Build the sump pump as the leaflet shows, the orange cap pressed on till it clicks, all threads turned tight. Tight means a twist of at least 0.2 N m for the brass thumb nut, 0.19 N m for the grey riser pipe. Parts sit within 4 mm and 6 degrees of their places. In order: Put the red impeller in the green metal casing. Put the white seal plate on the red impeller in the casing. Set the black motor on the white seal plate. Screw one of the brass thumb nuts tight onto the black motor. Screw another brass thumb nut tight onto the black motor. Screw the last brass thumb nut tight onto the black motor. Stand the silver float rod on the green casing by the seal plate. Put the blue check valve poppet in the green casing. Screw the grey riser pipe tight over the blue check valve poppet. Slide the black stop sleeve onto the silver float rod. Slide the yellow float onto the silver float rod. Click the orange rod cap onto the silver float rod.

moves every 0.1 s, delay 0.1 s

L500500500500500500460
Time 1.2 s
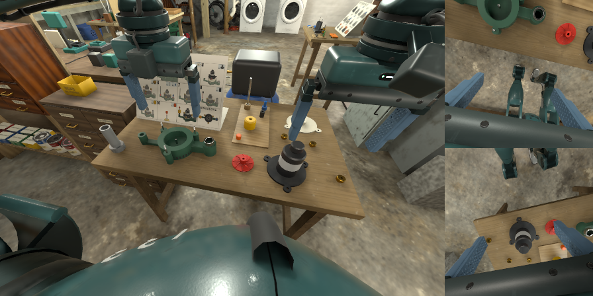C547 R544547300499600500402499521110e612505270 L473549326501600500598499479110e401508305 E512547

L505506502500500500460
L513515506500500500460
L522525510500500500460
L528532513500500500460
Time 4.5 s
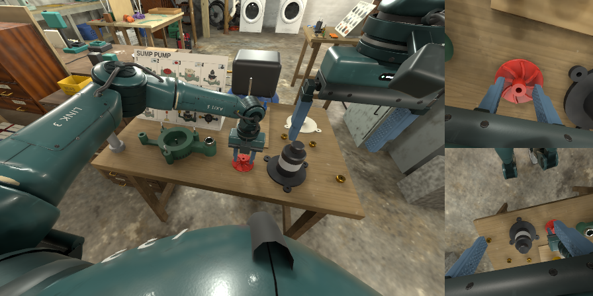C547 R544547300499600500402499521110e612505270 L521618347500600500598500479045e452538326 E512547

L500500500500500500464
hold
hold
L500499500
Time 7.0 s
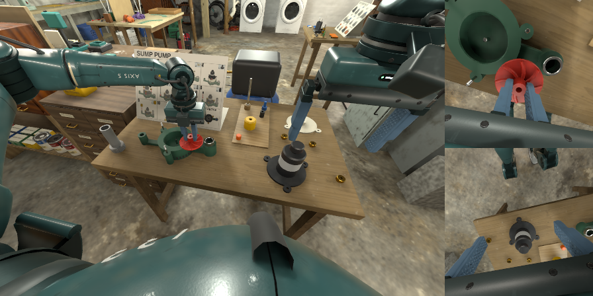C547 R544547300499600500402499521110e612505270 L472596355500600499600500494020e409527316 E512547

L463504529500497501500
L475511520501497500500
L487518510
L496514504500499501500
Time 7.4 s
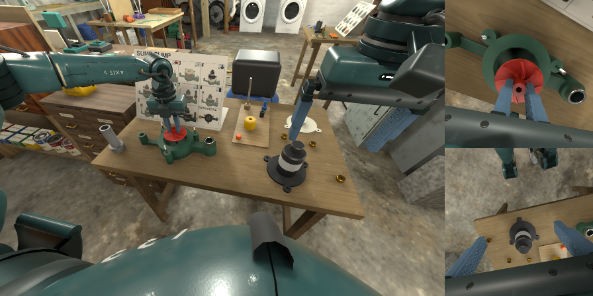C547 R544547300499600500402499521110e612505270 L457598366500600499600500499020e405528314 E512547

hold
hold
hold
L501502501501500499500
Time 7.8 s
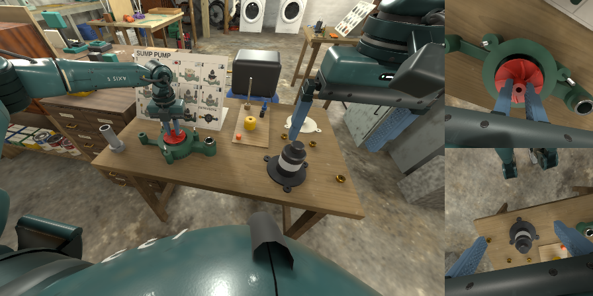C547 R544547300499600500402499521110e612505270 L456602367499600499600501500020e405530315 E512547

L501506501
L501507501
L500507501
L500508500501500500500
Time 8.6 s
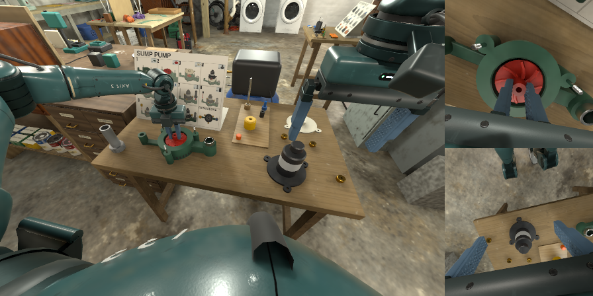C547 R544547300499600500402499521110e612505270 L456608368500600501600500500020e405533315 E512547

L500507500
hold
L500501500
hold
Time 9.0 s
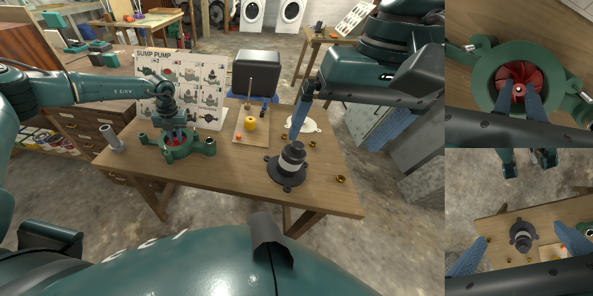C547 R544547300499600500402499521110e612505270 L456612368500600501600500500020e406534316 E512547

hold
L500501500500500500516
hold
hold
hold
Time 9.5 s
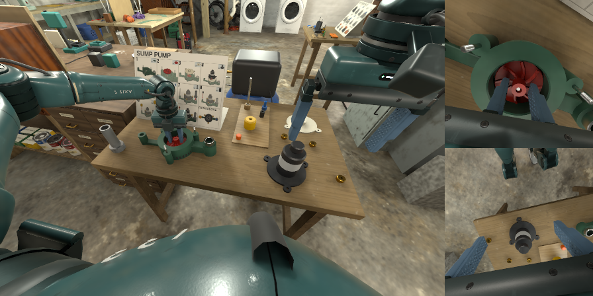C547 R544547300499600500402499521110e612505270 L456612368500600501600500500036e406534315 E512547

L500493500
L500482500
L500471500
L501464500
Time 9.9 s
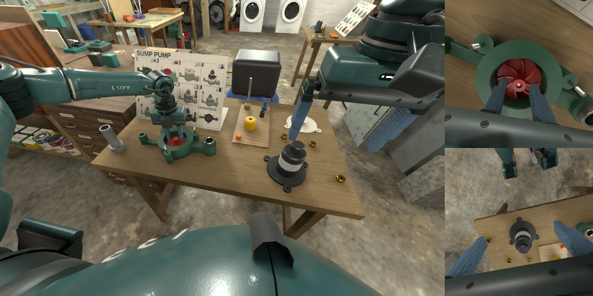C547 R544547300499600500402499521110e612505270 L456607368500600501600500500036e405533315 E512547

L501464500
L500471500e500486498
L499481501
L500492500
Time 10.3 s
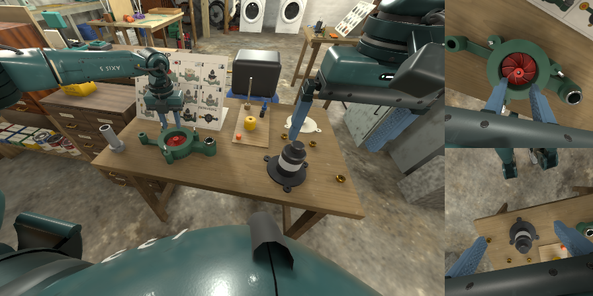C547 R544547300499600500402499521110e612505270 L456593368500600501600500500036e404527314 E512547

hold
hold
hold
B501502502
B504507505
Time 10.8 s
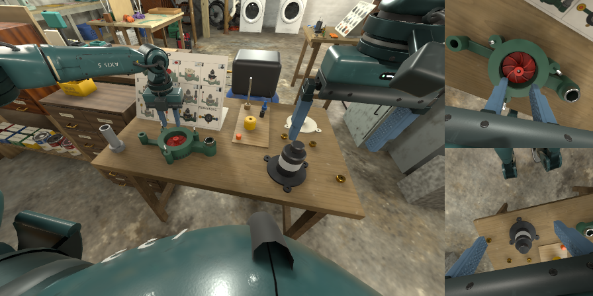C547 R544547300499600500402499521110e612505270 L456592368500600501600500500036e404526313 E512547

B507512509
B510516513
B512521516
B514525518
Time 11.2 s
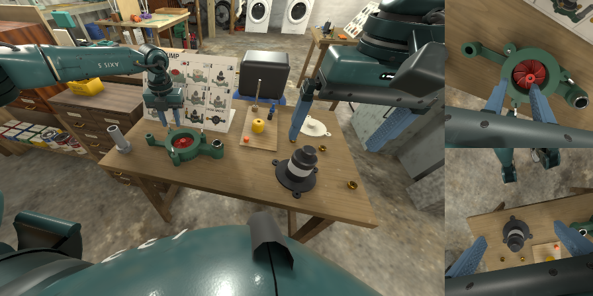C547 R544547300499600500402499521110e613505268 L456592368500600501600500500036e405526313 E512547

B516528521
B518531524
B519534526
B520536528
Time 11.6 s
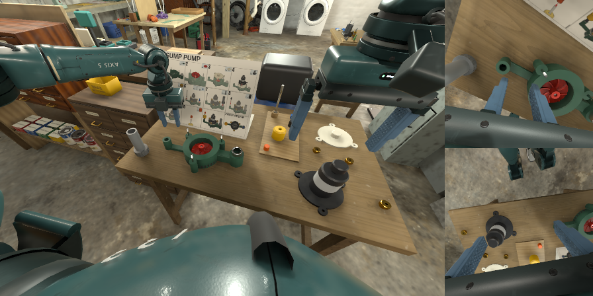C547 R544547300499600500402499521110e614505267 L456592368500600501600500500036e406526313 E512547

B521537529
B521538529
B521538529
B521538528
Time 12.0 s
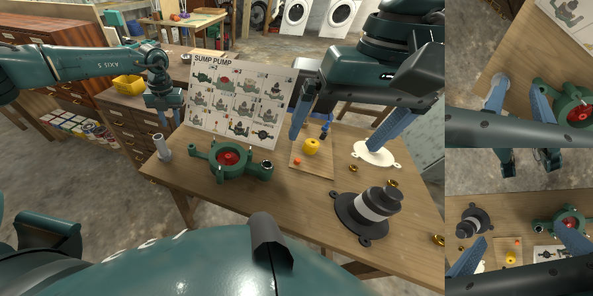C547 R544547300499600500402499521110e614505267 L456592368500600501600500500036e407526313 E512547

B520536527
B519534526
B518532525
B516529522
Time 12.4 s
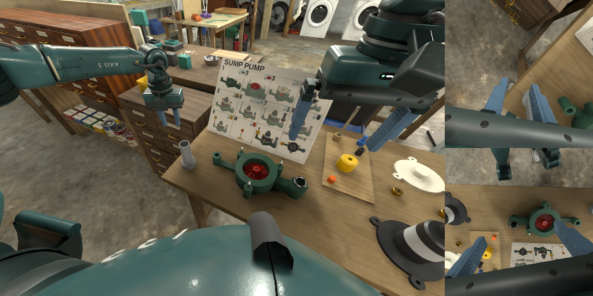C547 R544547300499600500402499521110e614505267 L456592368500600501600500500036e406526313 E512547

B514525519
B512521517
B510517514
B508512509
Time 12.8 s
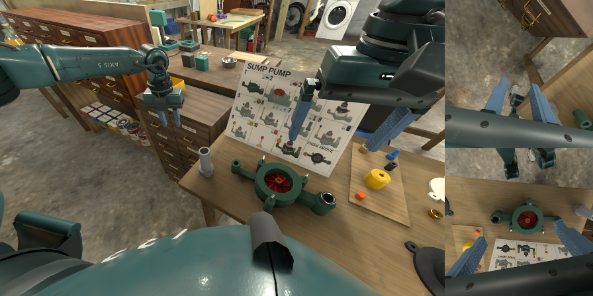C547 R544547300499600500402499521110e613505268 L456592368500600501600500500036e405526313 E512547

B505508506
hold
hold
hold
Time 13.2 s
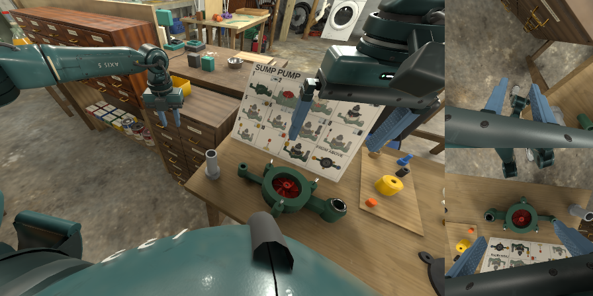C547 R544547300499600500402499521110e612505270 L456592368500600501600500500036e404526313 E512547

hold
hold
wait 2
E498500
E482500
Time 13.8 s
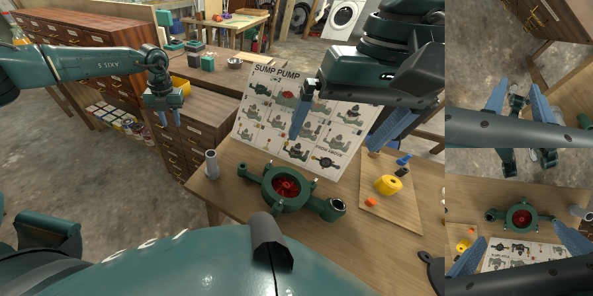C547 R544547300499600500402499521110e612505270 L456592368500600501600500500036e404526313 E512547

E453500
E418500
E391500
E378500
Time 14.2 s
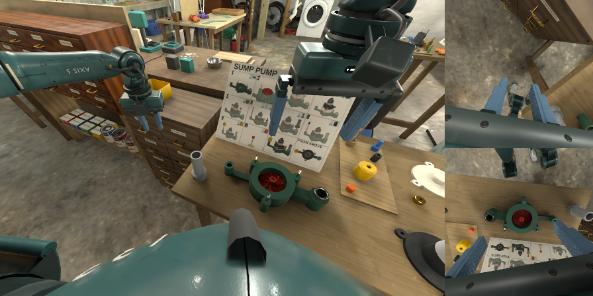C547 R533547306499600500400499505110e605505287 L435592359500600501599500516036e392526297 E503547

E384500
E407500
E442500
hold
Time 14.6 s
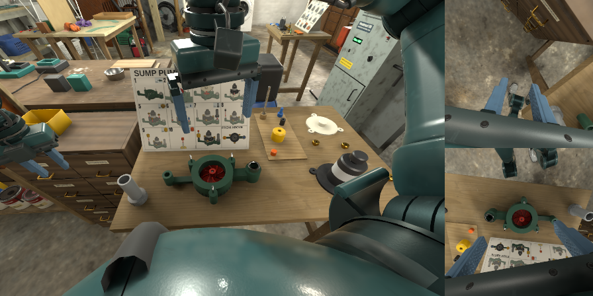C547 R494547313499600500410499457110e567505330 L383592313500600501580500561036e375526238 E475547

hold
hold
hold
hold
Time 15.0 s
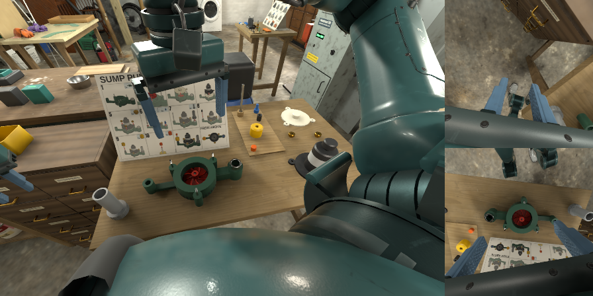C547 R486547312499600500414499448110e557505336 L376592301500600501573500568036e375526226 E469547

hold
R510505510501503500460 L500492490
R520511521501507501460 L501484478500499500500
R529517529502509501460 L502477468500498500500
R535520535503511501460 L502473463
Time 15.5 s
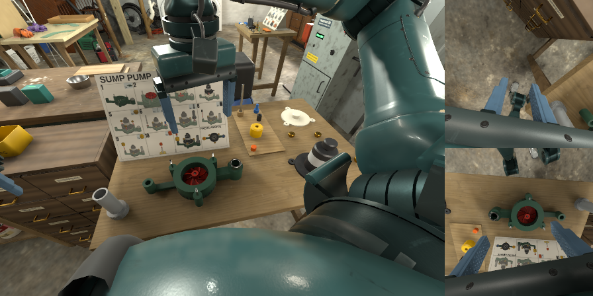C547 R492550318498600501411499454096e562508336 L376588294500600501572500569036e374525221 E469547

R536520537503512501500e544521492 L501471461500498500500
R537520537503512501500e542520488 L501470459
R537520537503511500500e538521487 L502471459499498499500
R537520538503511500500e534521486 L502471459499498499500
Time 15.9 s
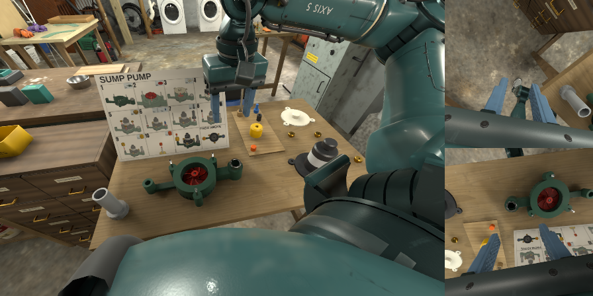C547 R507559334497600506405499470061e581517333 L376575277499600501571500571036e373523203 E469547

R536520538503512500500 L501471460499498499500
R537521538504512500500 L501470459499498500500
R537521537504512500500 L501471460499498500500
R537520537503512500500 L501475463
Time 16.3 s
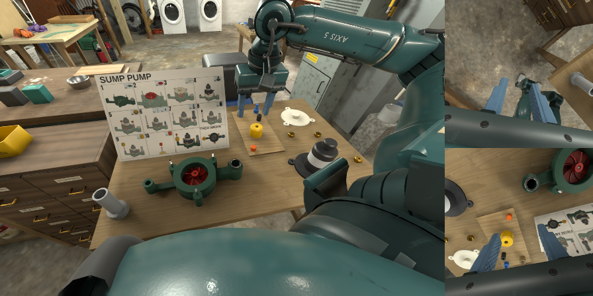C547 R523568350498599510401499487060e594527327 L377562260499600501568500573036e375526187 E469547

R537520538503512500500 L501485471499499499500
R537520538504512499500 L501496481499499499500
R537520539504512499500 L500501491
R537520538504512499500
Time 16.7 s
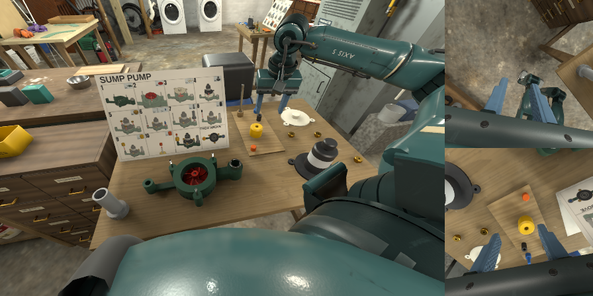C547 R539577367501599515400500505060e602533321 L377557249500600501567499574036e377530178 E469547

R537521538503512499500
R537521538503512499500
R536520538504511499500
R536519538504511499500
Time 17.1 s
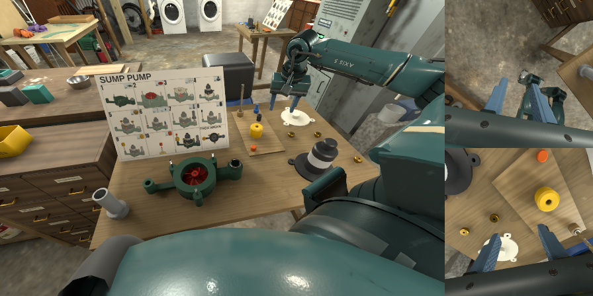C547 R555586383505598518403500523060e604535319 L377557249500600500567500574036e378530178 E469547

R537520538504512499500e494499505
R537520538504512499500e491498508
R536519538504512499500
R536519538503512499500
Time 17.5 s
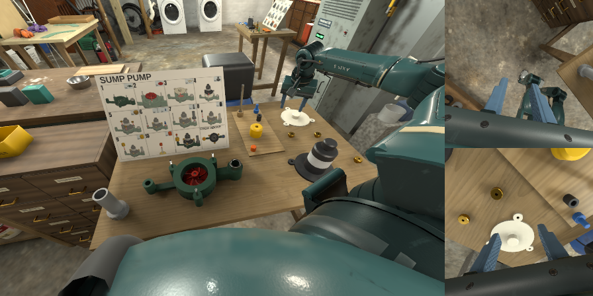C547 R572595400510597522408500540060e602535321 L377558249500600500567500574036e377530178 E469547

R535518537503511498500
R533518535504511498500
R523518526503509499500
R513518517502507499500
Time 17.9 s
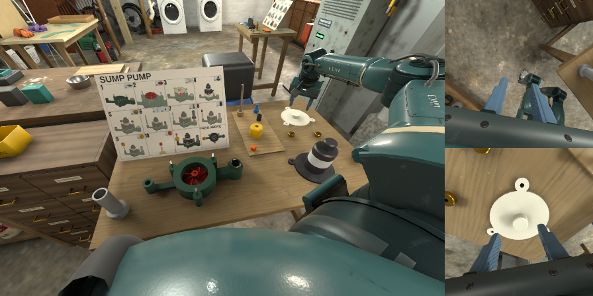C547 R587603414516596523417500555060e594537328 L377557249500600500567500574036e377530178 E469547

R504511509
hold
R499499500501500500500
hold
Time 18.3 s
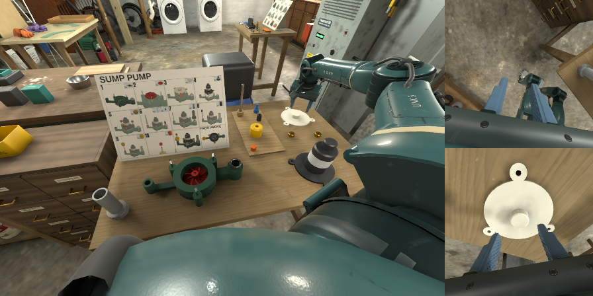C547 R589607418517596523419500559060e589539332 L377557249500600500567500574036e377530178 E469547

R500500500
R500502501
R499510502501500501500
R498518503
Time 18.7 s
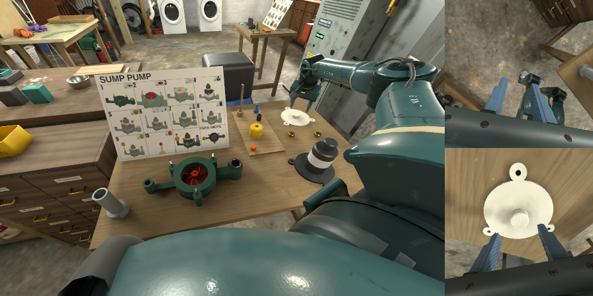C547 R589608418517596524419500559060e589539332 L377557249500600500567500574036e377530178 E469547

R499521503501500501500
R499520502
R500515500
R500511500
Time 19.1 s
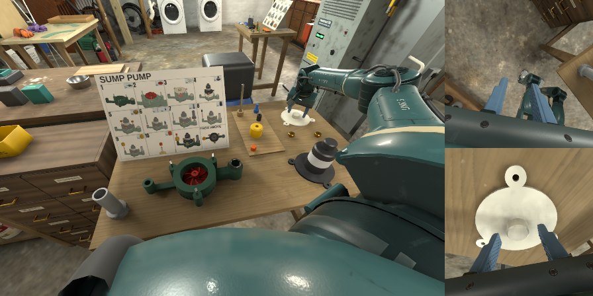C547 R589616419516595525419498559060e587543333 L377557249500600500567500574036e377530178 E469547

hold
hold
hold
R500500500500500500460
R500500500500500500460
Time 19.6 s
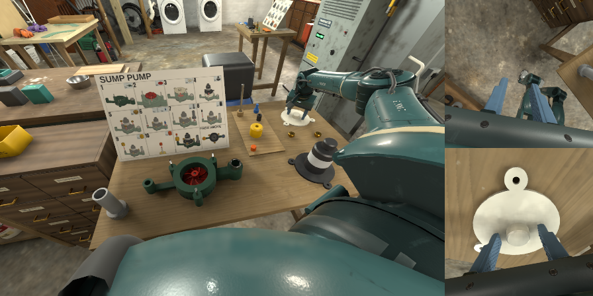C547 R589618419516595525419498559060e586544333 L377557249500600500567500574036e377530178 E469547

R500501500500500500460
R500500500500500500460
R500500500500500500463
hold
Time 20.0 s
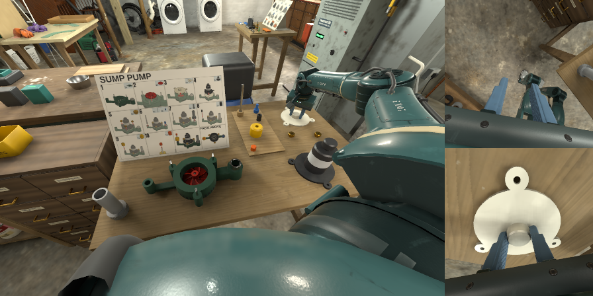C547 R589618419516595525419498559035e586544333 L377557249500600500567500574036e377530178 E469547

R500496500
R500489500
R500485500
R500485500
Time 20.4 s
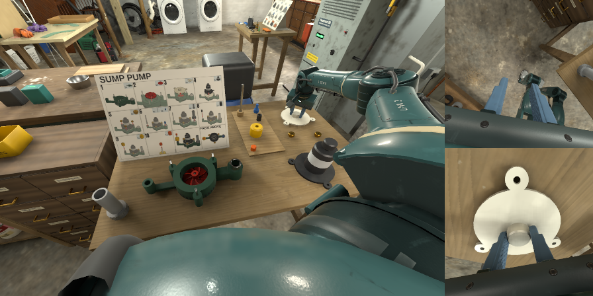C547 R589616419516595525419498559035e586543333 L377557249500600500567500574036e377530178 E469547

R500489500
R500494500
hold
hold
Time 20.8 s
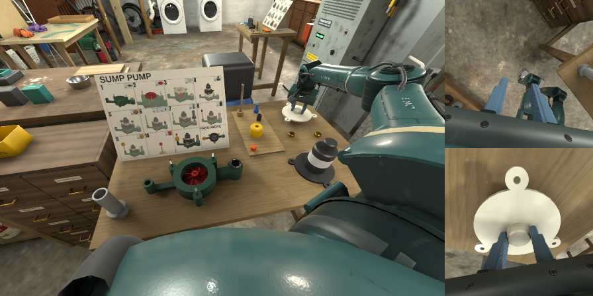C547 R589612419516595525419498559035e588541332 L377557249500600500567500574036e377530178 E469547

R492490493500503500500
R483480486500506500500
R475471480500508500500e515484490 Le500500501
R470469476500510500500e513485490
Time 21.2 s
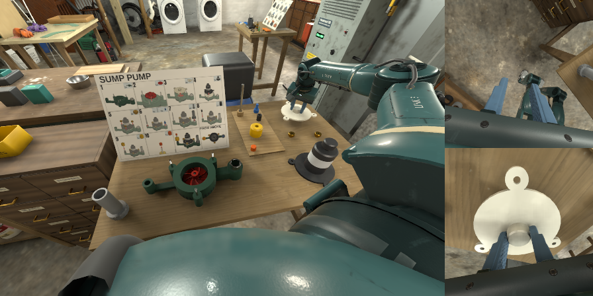C547 R585608416517595525422498562035e591539330 L377557249500600500567500574036e377530178 E469547

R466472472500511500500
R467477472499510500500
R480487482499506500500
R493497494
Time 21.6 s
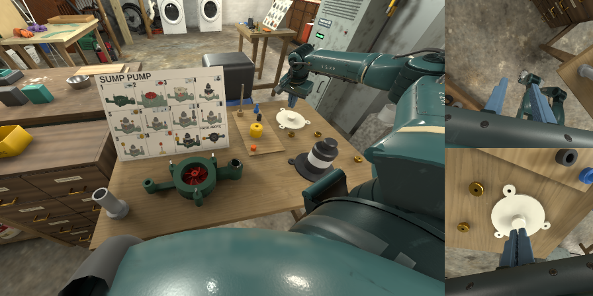C547 R572595405521595522432498573000e596534327 L377557249500600500567500574036e377530178 E469547

hold
R501500500500500500540
R507504504500503500540
R514511511500506500540
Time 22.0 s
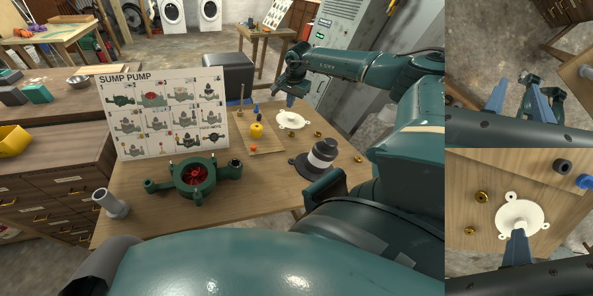C547 R570595403521595521433498574000e596534326 L377557249500600500567500574036e377530178 E469547

R520518518500509500540
R524520520500511500540
R520520516500511501533
R512519510500508500500
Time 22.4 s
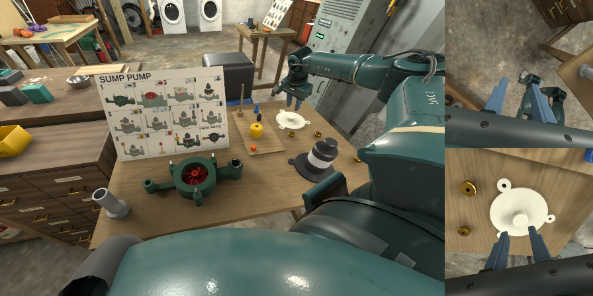C547 R578601410524595518443499582036e591536330 L377557249500600500567500574036e377530178 E469547

R505512504500505500500
R501505501
hold
hold
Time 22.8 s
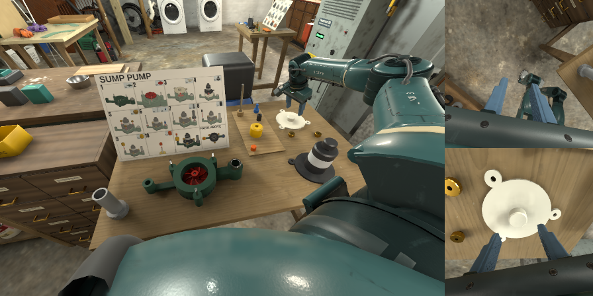C547 R582607412524596516450498587060e587538333 L377557249500600500567500574036e377530178 E469547

R500510501
R500519502
R500523501
R500521500500499500500
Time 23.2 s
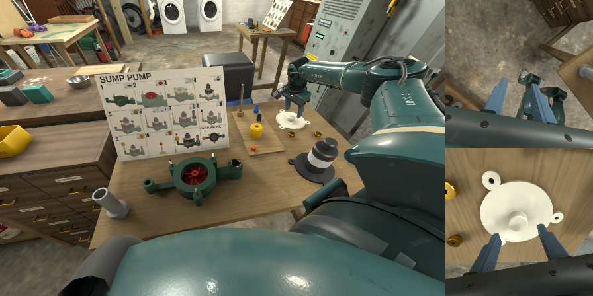C547 R581611413524596516450498587060e586540333 L377557249500600500567500574036e377530178 E469547

R500516500
R500510500
R500505500
hold
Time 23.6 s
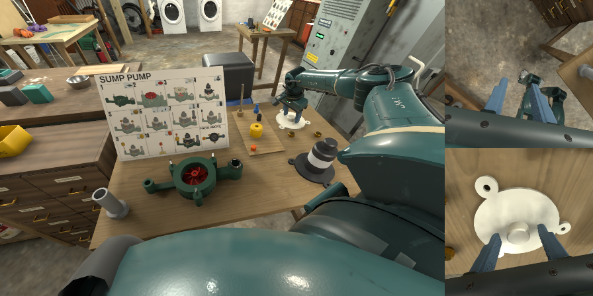C547 R582618413524596516450499586060e584542334 L377557249500600500567500574036e377530178 E469547

hold
R499500500500500500460
R500500500500500500460
R500500500500500500460
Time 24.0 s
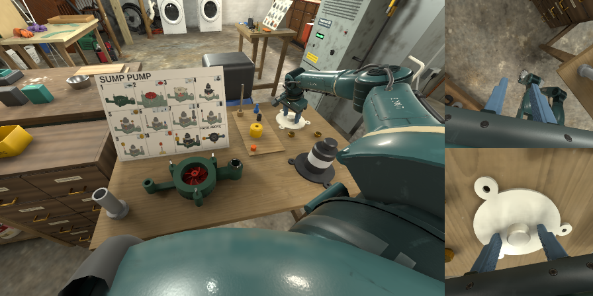C547 R581618413524596516450498586054e584543334 L377557249500600500567500574036e377530178 E469547

R500500500500500500460
R500500500500500500464
hold
R500499500
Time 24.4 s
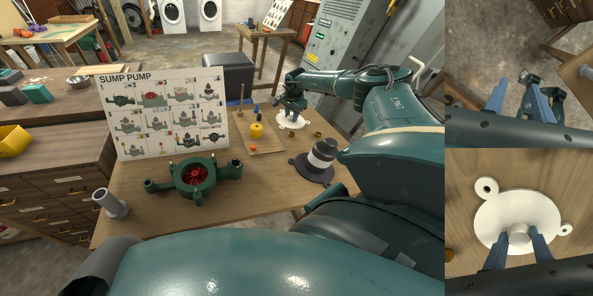C547 R581618413524596516450498586035e584543334 L377557249500600500567500574036e377530178 E469547

R500493500
R500486500
R500484500
R500486500
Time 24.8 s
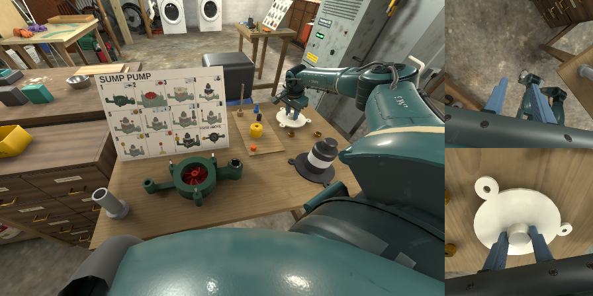C547 R581615413524596516450498586035e585542334 L377557249500600500567500574036e377530178 E469547

R500491500
hold
hold
hold
R491491493500497500500
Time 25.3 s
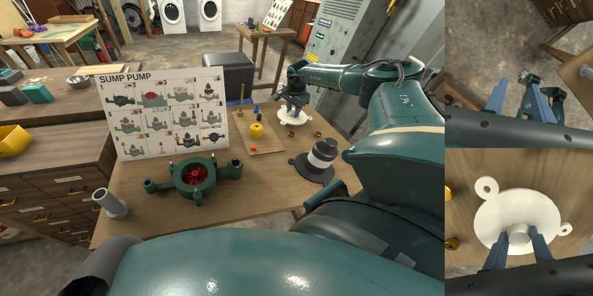C547 R582612413524596516450499586035e586540333 L377557249500600500567500574036e377530178 E469547

R481483485500494500500
R473476477500492500500
R468475472500490500500
R465477467500489500500
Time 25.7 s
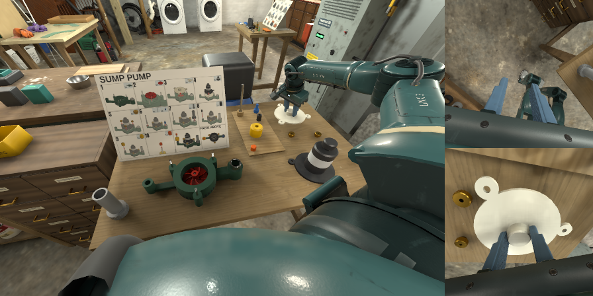C547 R575606407523596518443498582035e592537330 L377557249500600500567500574036e377530178 E469547

R465481464499489500500e513494489
R465486463499489500500e510494491
R465490461499489500500
R465494459499489500500
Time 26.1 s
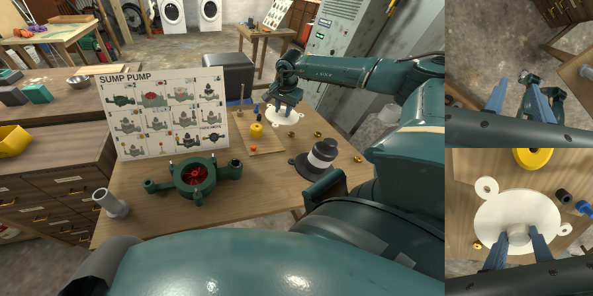C547 R559597392520595522430498571035e598535324 L377557249500600500567500574036e377530178 E469547

R465496459499489500500
R464497459500489500500
R463498460500489500500
R461498460499489500500
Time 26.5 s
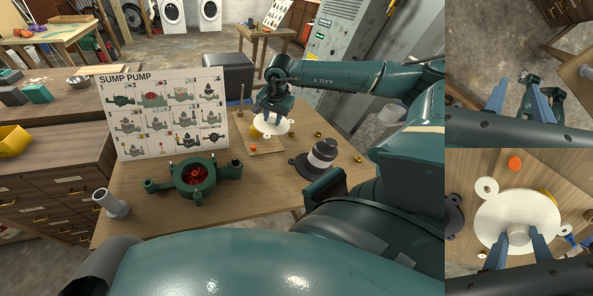C547 R544595374517595525419498559035e600535323 L377557249500600500567500574036e377530178 E469547

R460497462499489500500e484494513
R459497464499489500500e480491516
R458497466500489501500e474492518
R456497468500489500500e468493521
